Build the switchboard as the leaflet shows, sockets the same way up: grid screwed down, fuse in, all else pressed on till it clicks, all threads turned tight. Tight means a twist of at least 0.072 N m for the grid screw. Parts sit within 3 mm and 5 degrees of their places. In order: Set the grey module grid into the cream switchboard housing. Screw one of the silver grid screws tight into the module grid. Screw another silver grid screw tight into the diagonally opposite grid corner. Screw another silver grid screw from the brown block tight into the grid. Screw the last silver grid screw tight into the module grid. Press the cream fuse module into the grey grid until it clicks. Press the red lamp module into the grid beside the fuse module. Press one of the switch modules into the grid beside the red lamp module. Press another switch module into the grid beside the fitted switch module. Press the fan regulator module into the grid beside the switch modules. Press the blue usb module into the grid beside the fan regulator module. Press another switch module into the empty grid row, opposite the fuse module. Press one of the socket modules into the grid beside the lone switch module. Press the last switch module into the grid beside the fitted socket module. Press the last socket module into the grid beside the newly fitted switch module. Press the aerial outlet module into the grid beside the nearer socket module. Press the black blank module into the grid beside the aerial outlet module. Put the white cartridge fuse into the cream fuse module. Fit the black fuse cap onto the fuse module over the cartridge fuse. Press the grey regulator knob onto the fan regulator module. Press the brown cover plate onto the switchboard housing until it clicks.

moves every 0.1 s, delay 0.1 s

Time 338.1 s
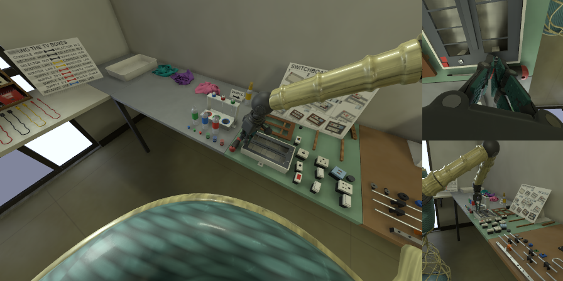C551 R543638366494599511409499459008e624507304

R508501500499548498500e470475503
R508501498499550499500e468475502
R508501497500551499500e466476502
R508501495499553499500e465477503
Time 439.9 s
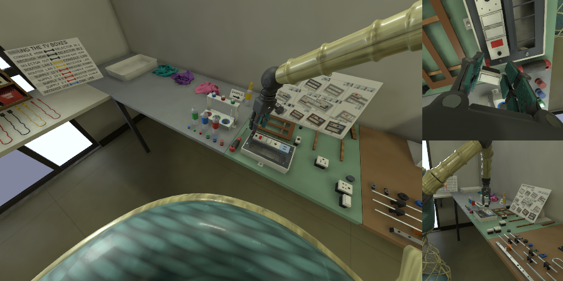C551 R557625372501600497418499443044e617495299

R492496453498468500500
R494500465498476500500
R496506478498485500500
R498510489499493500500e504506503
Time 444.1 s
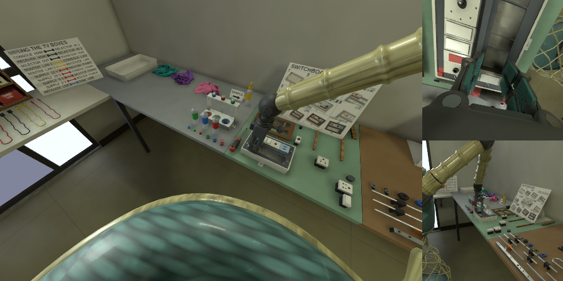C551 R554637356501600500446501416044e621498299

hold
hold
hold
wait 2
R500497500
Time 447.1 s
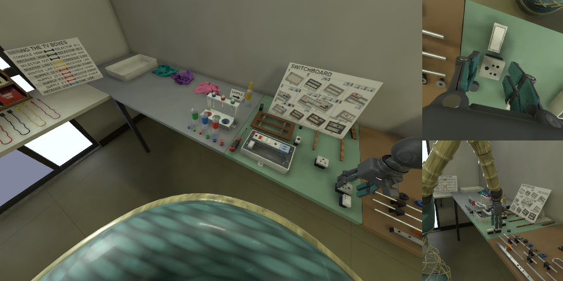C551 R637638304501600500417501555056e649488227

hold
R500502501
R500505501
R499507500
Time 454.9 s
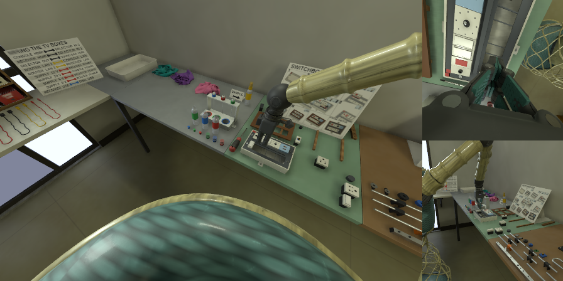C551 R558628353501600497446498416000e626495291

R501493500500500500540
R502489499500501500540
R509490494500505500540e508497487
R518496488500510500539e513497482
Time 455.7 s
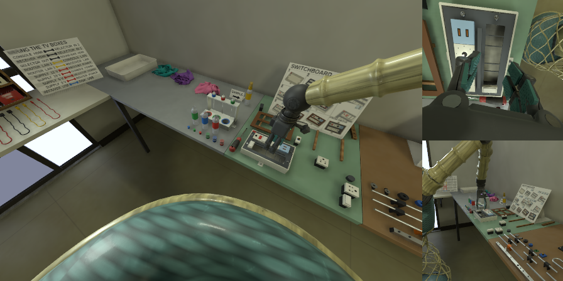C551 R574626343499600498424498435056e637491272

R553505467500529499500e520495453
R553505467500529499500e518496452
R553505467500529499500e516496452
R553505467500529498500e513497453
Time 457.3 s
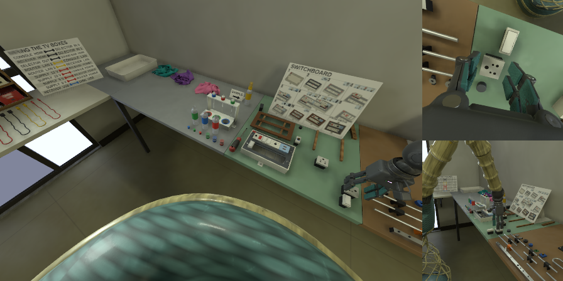C551 R642637301500600500416500554056e652491221

hold
hold
hold
R500500501
hold
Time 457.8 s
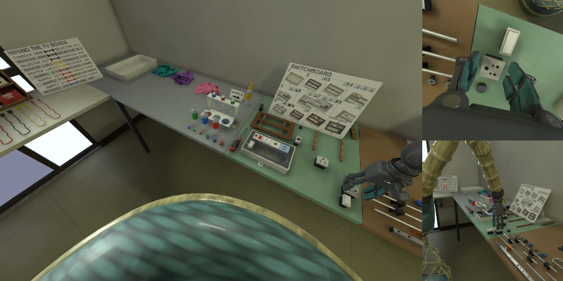C551 R642637301501600500416501554056e652491221

hold
hold
R499503500
R499506500
R499507500e503504504
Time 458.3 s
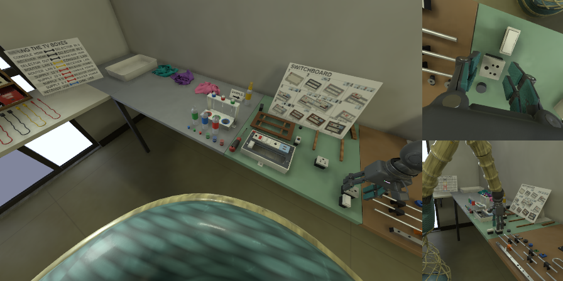C551 R642638301501600500416501554056e652491222

R500506500e503504504
R500504500e502502503
Re500501501
hold
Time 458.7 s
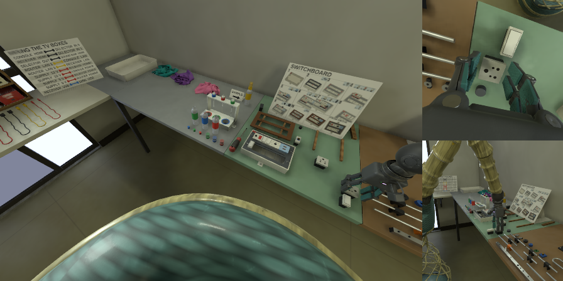C551 R642641301501600500416501554056e653492223

hold
R499499500500500500460
R499500500500500500460
R500500500500500500460
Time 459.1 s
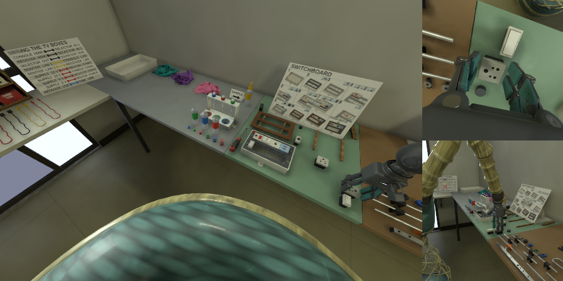C551 R642640301501600500416501554044e652492223

R500500500500500500490
R500500500500500500490
R499500500500500500490
R499499500
R499493500
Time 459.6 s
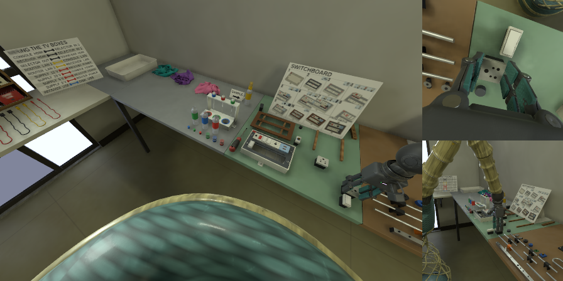C551 R642640301501600500416501554044e652492223

R498487501500499500500
R489486506500495500500e498496497
R479488513499489500500e499499506
R466490521499482500500e499500518
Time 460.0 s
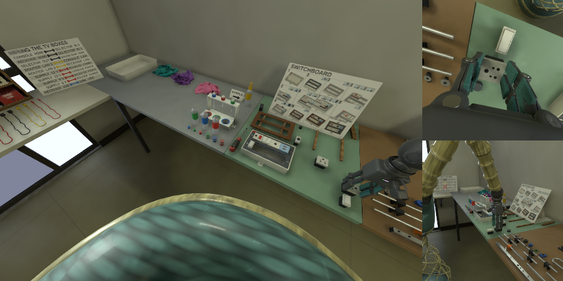C551 R637635304501600499412501547044e651490223

R455492527500476501500e499501528
R449492531500473501500e498501535
R447492533500472501500e496503539
R446492533500471502500e494502541
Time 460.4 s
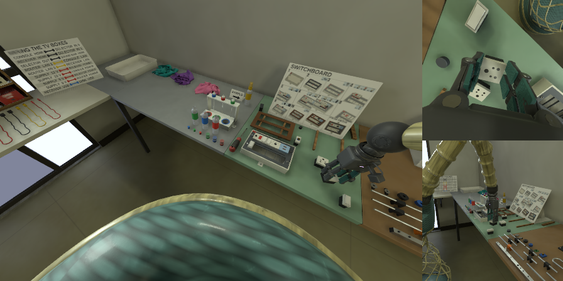C551 R617632316501600498401501511044e649490238

R446492533501471502500e491502542
R446492534501471502500e489503543
R445492533500471502500e487504544
R446492533500471502500e484505545
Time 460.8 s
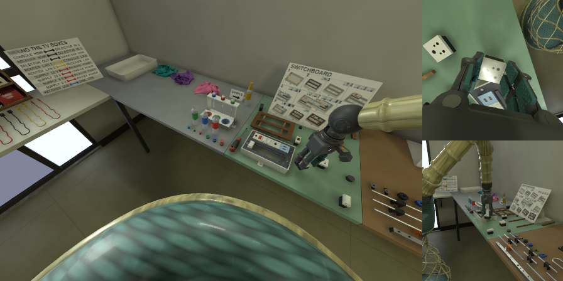C551 R594629331500600498405500468044e643490258

R446492533500471501500e482505545
R446491534500471501500e481507545
R447492533500471501500e479508543
R453493529500474501500e480508538
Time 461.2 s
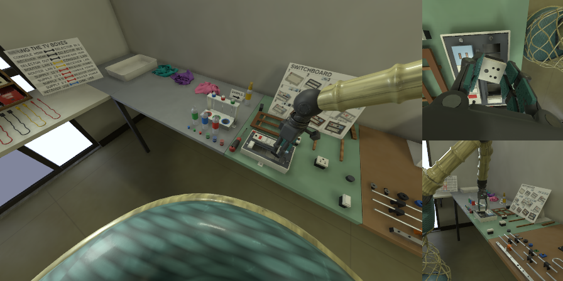C551 R571625345501600497428499431044e634492278

R461495525500479501500
R473500517500485501500
R484507510500491501500
R493510505
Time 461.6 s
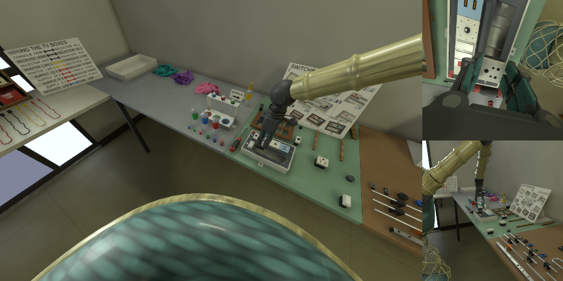C551 R558625353501600496446498416044e627495289

R498511501
hold
hold
R500499500
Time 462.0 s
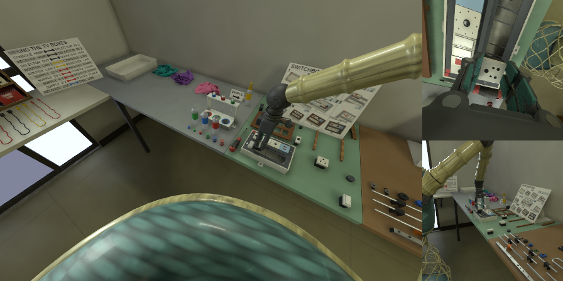C551 R558628353501600497446498416044e627496291

R500500500
hold
hold
R500504500500500501500
R500508500
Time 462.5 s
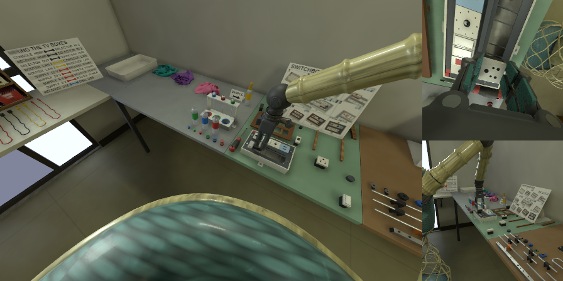C551 R558629353500600497446497416044e627496291

R500508500500500501500
R500506500e503506503
R500504500
R500503501
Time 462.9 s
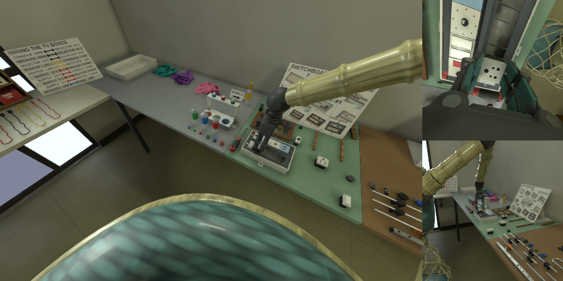C551 R558632353499600497446497416044e628498293

R499502502
hold
R500501501
R500501500
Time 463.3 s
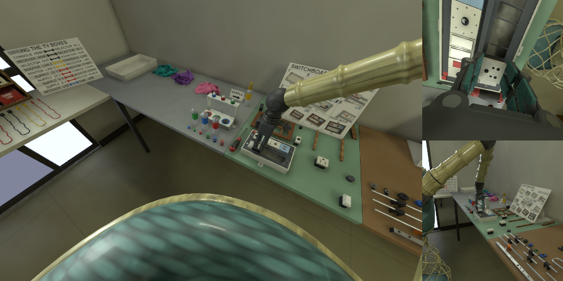C551 R558633354500600496446497416044e627499293

R500502500501500500500
R500502499502500500500
R500501499
hold
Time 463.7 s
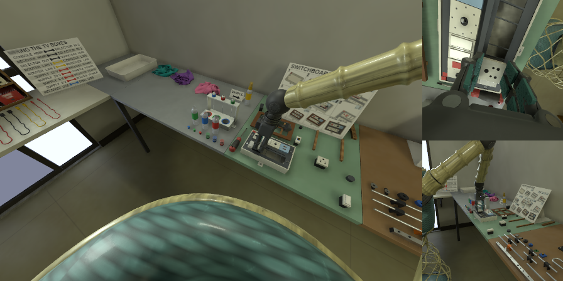C551 R558633353499600498446498416044e627498293

hold
R500504500501500500500
R500508499
R500510500
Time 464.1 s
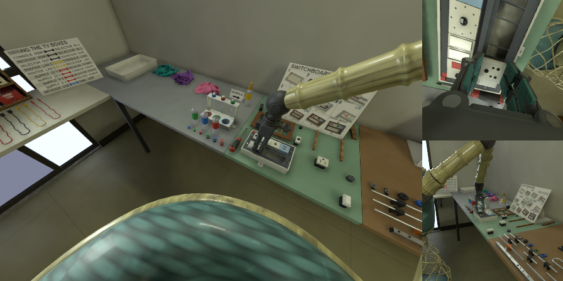C551 R558635353499600499446499416044e627498294

R500510500
R499509500
R500509500
R500510500
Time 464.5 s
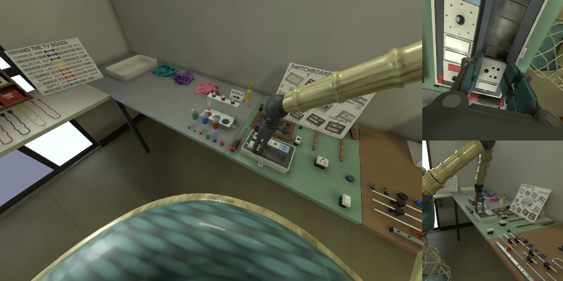C551 R558637354500600500446500416044e626499296

R500511500
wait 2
R500505500e504505501
R500499500
R500498500
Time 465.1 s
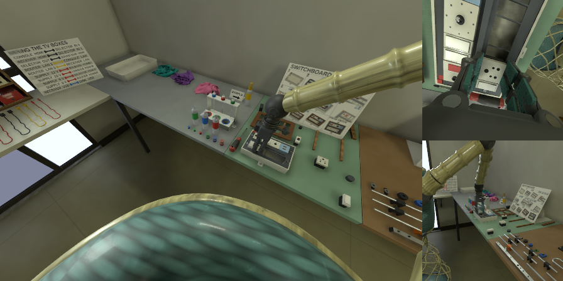C551 R558637353500600500446500416044e626499295

hold
hold
R500498500500500501510
R500498500500500501507
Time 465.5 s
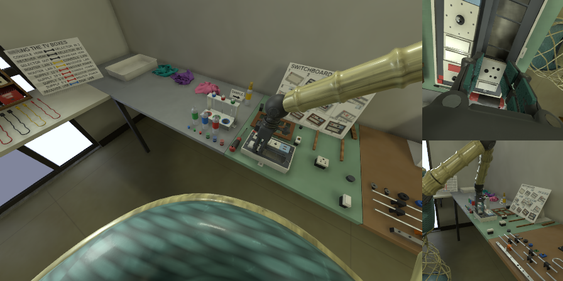C551 R558637353500600500446500416044e627499295

hold
hold
hold
hold
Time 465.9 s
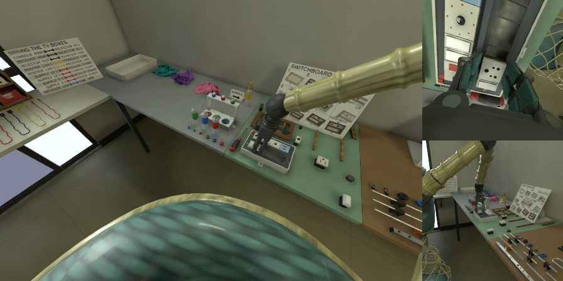C551 R558637353499600500446499416051e627499294

R500497500
R500492500
R499488500
R499487500
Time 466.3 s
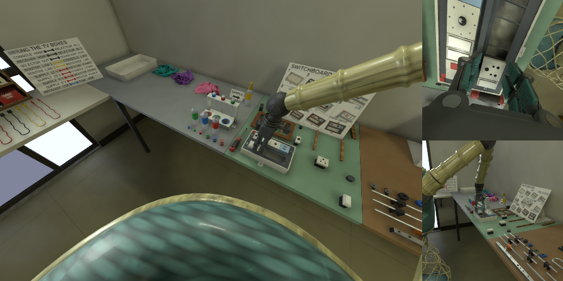C551 R558634353499600500446499416051e627498293

R500490500
hold
hold
hold
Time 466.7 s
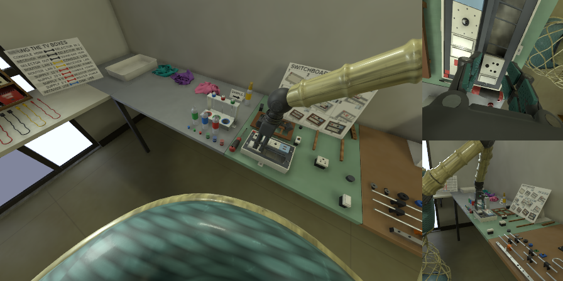C551 R558631353499600500446499416051e628497291

hold
R500495500500500500460
R499490500500501500460
R498489501500506500460
R497492502500512499470e494493499
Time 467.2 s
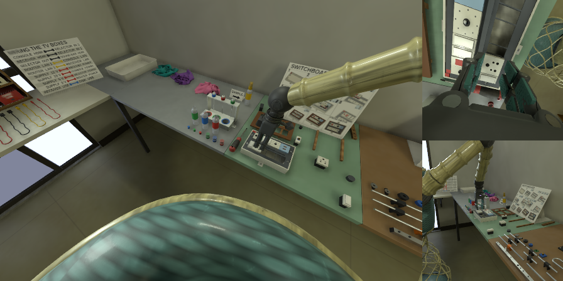C551 R558629353499600500445499417017e627495290

R495497503500521499500
R494500504500530500500
R493500504500537500500e473482505
R492499505500542500500e468481505
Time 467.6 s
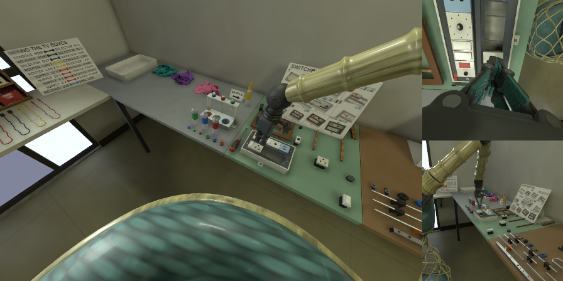C551 R556627354499600500419499442000e619489291

R491500505500544500500e463480506
R491500505500545499500e460480506
R491500505499544499500
R492500505500541500500
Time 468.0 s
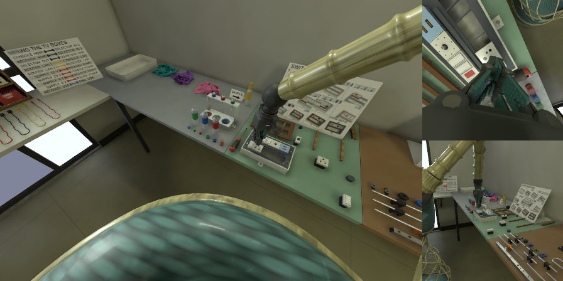C551 R552627357501600500400500504000e602481294

R493500504500535500500
R495501503500527500500
R497505502500517500500e485498505
R499510501500509500500
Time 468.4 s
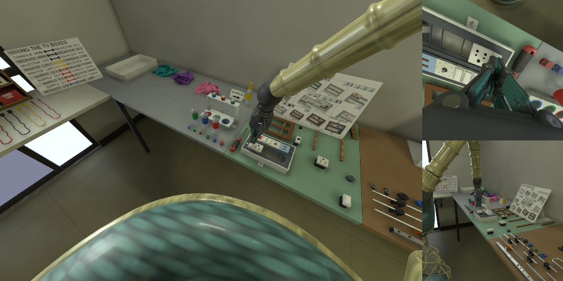C551 R550628358501600500413501549000e591477296

R500512500500504500500
R499510500
R499506499
R500502499
